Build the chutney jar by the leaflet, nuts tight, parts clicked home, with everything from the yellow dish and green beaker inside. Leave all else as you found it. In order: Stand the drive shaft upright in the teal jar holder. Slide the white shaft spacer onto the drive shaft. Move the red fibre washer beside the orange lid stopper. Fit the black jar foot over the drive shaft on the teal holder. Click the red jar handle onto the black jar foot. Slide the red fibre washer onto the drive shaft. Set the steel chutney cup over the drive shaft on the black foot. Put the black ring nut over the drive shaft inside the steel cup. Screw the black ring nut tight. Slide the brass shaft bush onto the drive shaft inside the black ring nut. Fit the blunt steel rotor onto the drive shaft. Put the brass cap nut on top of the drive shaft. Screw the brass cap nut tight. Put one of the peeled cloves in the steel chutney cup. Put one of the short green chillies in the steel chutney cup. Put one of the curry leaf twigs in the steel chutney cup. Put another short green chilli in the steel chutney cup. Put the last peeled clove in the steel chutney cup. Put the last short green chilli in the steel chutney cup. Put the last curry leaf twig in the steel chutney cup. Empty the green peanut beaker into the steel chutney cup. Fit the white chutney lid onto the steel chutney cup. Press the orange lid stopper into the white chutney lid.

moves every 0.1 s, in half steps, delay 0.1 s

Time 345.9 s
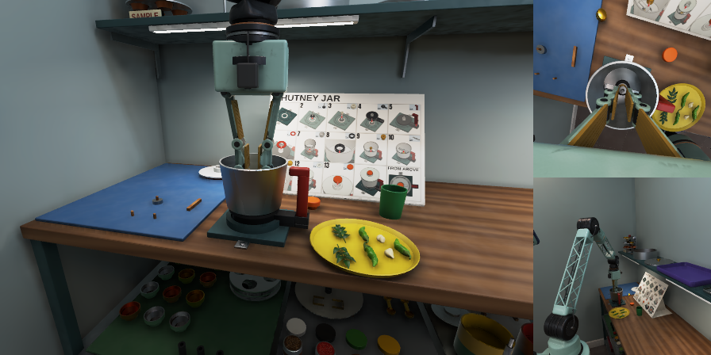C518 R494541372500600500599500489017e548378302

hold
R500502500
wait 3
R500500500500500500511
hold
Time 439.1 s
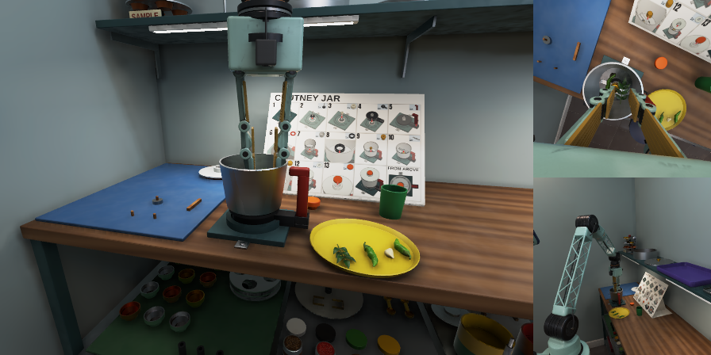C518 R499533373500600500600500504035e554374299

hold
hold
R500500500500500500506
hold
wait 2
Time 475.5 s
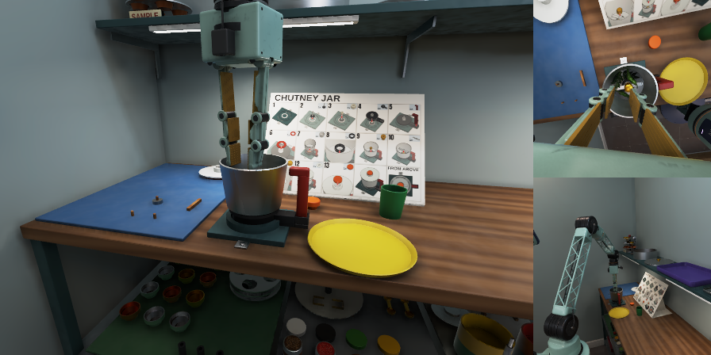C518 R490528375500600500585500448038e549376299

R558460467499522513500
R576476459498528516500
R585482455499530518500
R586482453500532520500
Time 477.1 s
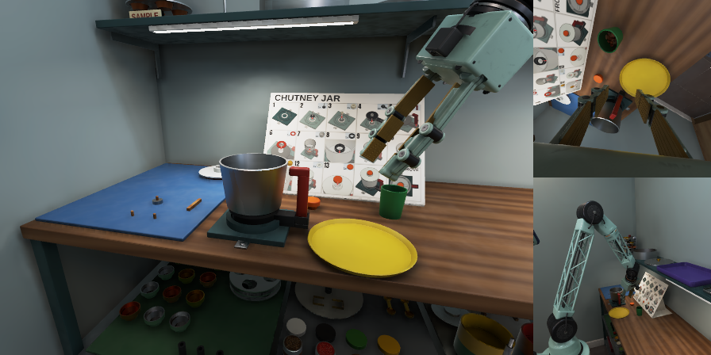C518 R556529369448585511508517402068e601360289

R578540545488526518500
R576540546487526521500
R572536543489526520500
R565534540489522515500
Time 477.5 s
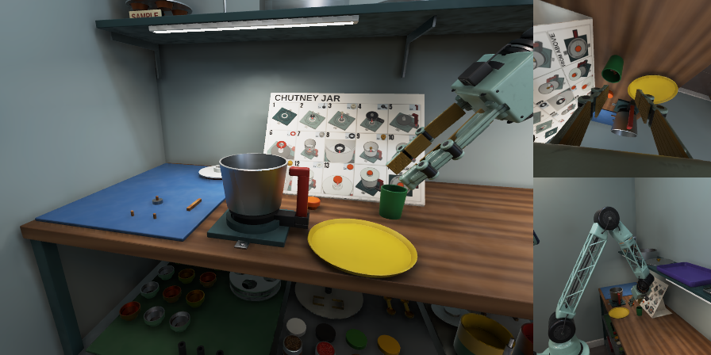C518 R573537379437577513487507401068e615369307

R540530529491516510500
R519528520496510506500
R501520508499506503500
R495514504
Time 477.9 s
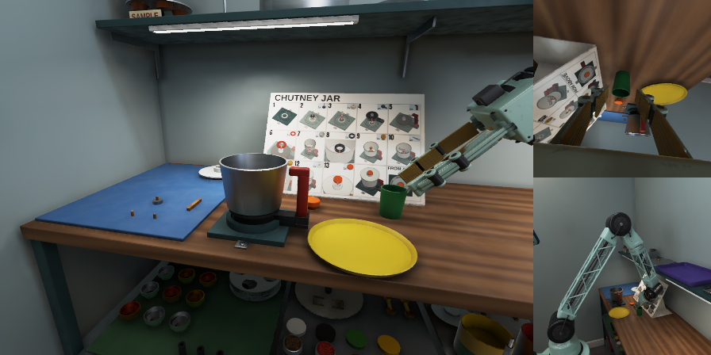C518 R581544384432572516477500403068e626377318

hold
hold
hold
R498500501
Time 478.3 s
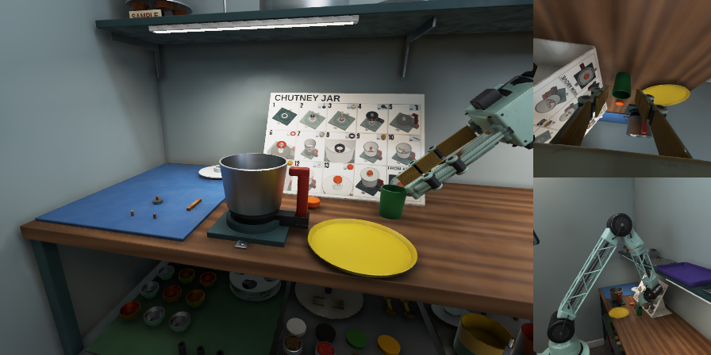C518 R580545385432572516476500403068e626378320

hold
hold
hold
R496506500
R490512502
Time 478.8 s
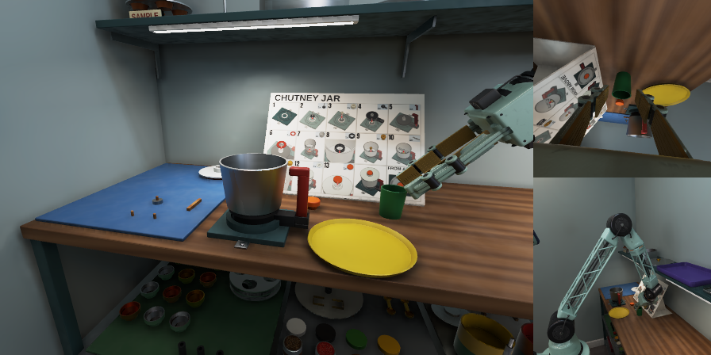C518 R580545385433572517476500403068e625378320

R484520504
R481524506
R479528507
R478526505
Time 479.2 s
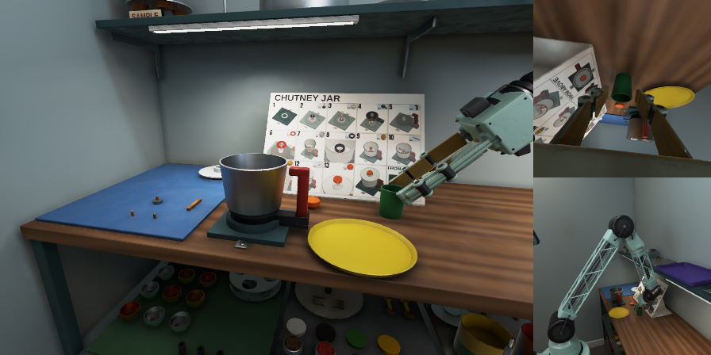C518 R577550386432572516476500403068e624381323

R482524503
R484520503
R491514504
R494506502
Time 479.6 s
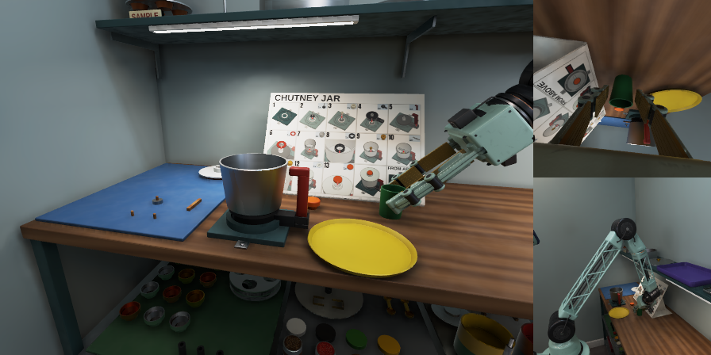C518 R573554387432572516476500403068e622384328

R498502501
hold
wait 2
R500500500500500500474
hold
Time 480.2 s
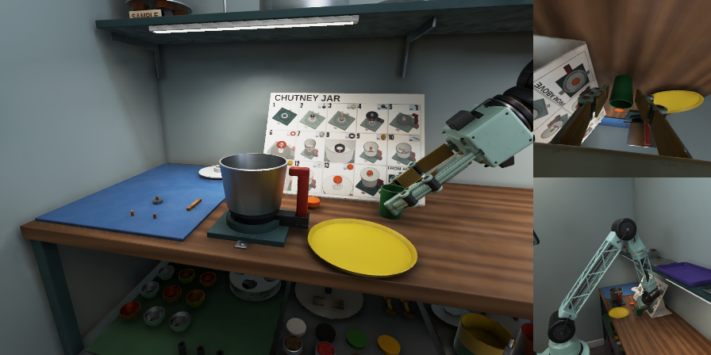C518 R572555387433572516476500403068e622385329

hold
hold
hold
hold
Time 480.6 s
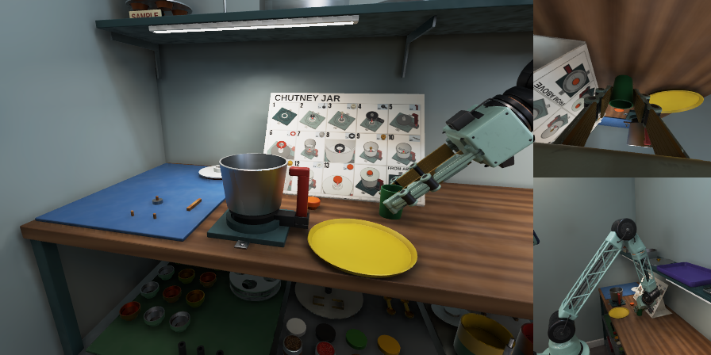C518 R572555387432572516476500403051e622385329

hold
hold
hold
hold
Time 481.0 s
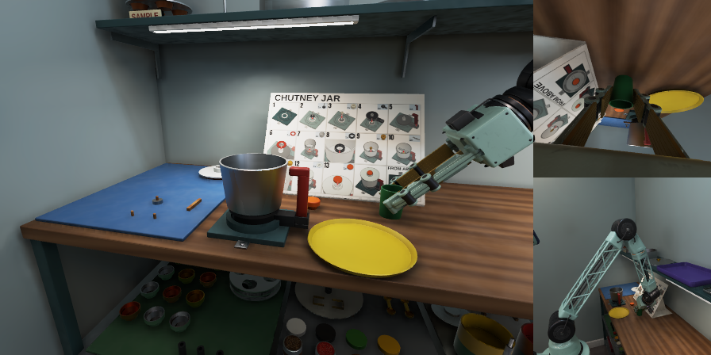C518 R572555387433572516476500403050e622385329

hold
hold
R500490500
R497478499501500497500
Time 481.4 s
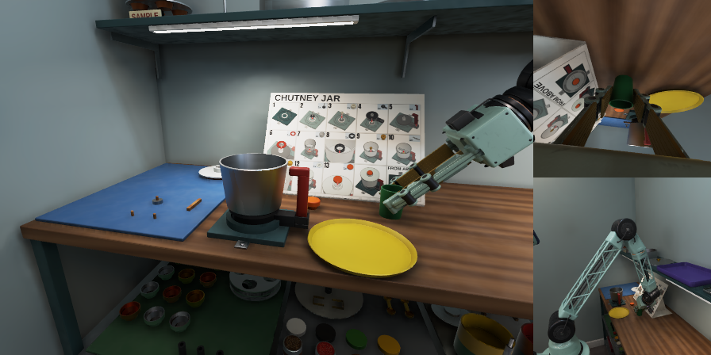C518 R572555387433572516476500403050e622385329

R487460495502498495500
R473444487504496490500
R455430480507492480500
R441424473509490475500
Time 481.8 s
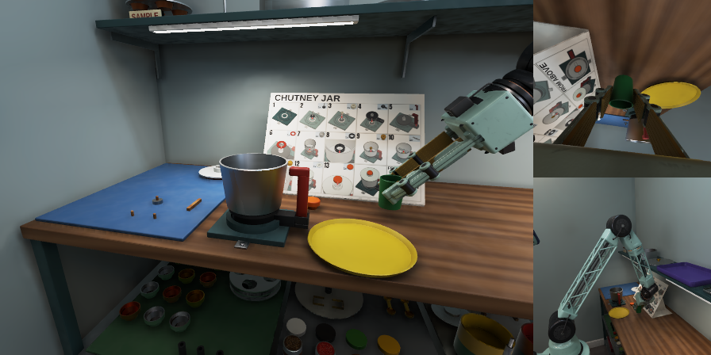C518 R569547386435574517477502403050e617378321

R433424470510488472500
R430424469510488472500
R431426470509488475500
R434430471507488475500
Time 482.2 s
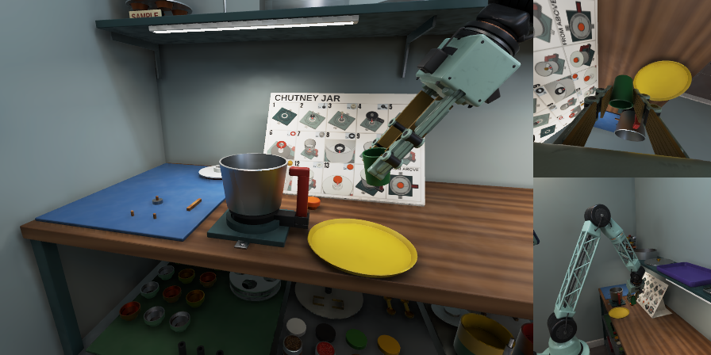C518 R556531380451585518487513402050e601363295

R434438478508488477500
R435448484506488478500
R432460494506490478500
R426470505506490478500
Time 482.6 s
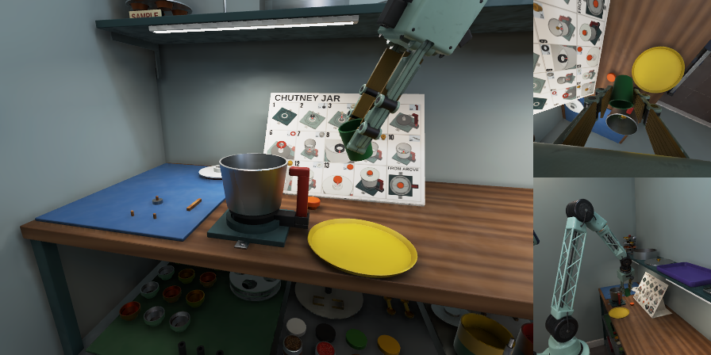C518 R541517375467592520499521402050e592357276

R419478513506488478500
R412490522505488476500
R409498527506488474500
R421502524508490473500
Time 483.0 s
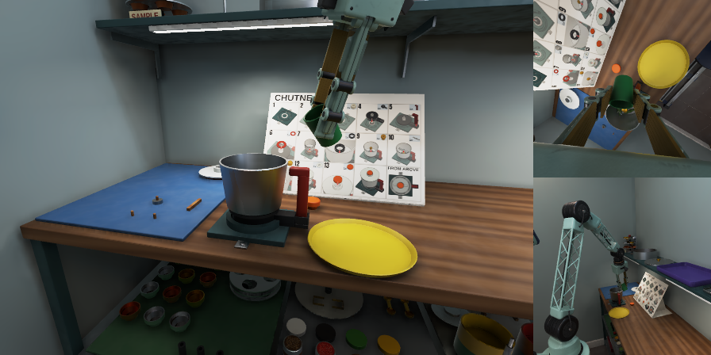C518 R524512377483596521511523403050e581358276

R438502517512492471500
R461502506516494471500
R478504499517498469500
R490502496519500468500
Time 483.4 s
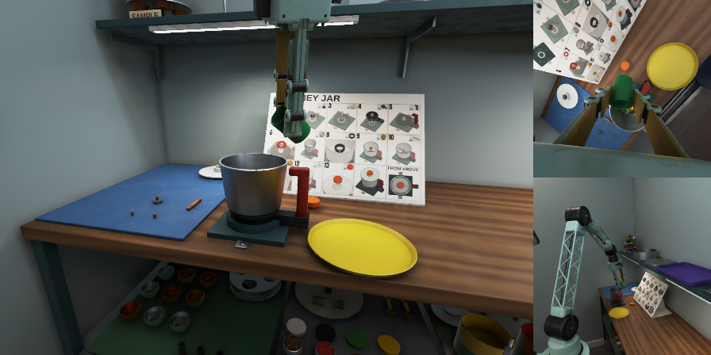C518 R510512381504596527523525406050e565363281

R490504496518500466500
R491504493518500466500
R491504493518500464500
R491506493518500464500
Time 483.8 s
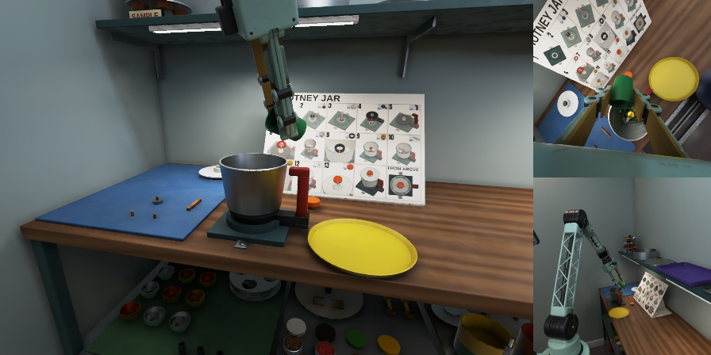C518 R507513380526588539530532410050e553366281

R489508494518500464500
R491506493516500465500
R493506494515502468500
R494506496514502472500
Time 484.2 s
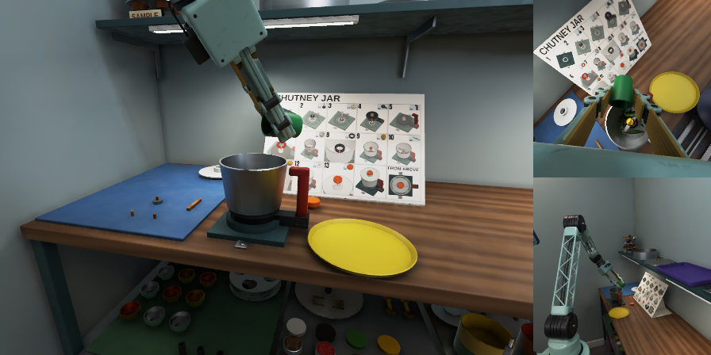C518 R505514379546574550538534414050e537374282

R494504496511500476500
R496502495509500481500
R497502497508500484500
R497502497508500484500
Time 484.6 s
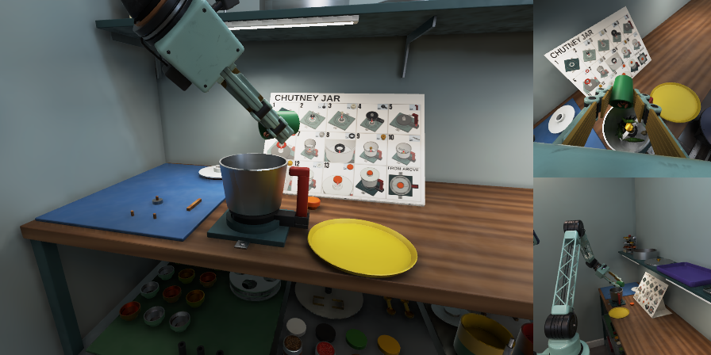C518 R503514378558560555544534417050e525381284

R496504495508500484500
R497502497508500484500
R495502498508502484500
R494502496508502484500
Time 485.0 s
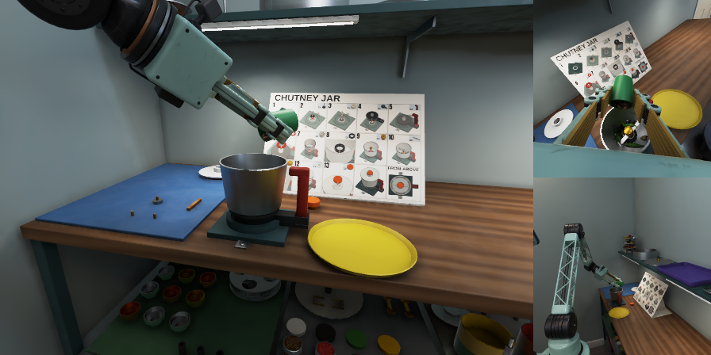C518 R502515377565548559548534419050e515388285

R495502498508500484500
R495500498508500484500
R495500498508500484500
R494502496508500484500
